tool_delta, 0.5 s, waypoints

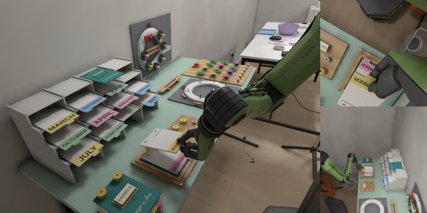R 43 421 461, -70 46 55, 38 89 -26, 0, tips 15 40 123, 24 52 125, 6 52 125, -10 43 56. Base. Camera 518, -3 53 85, 100 5 0

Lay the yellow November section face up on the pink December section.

R499547523495500499500t510550459i491469480m497473479r500500500 B500500500
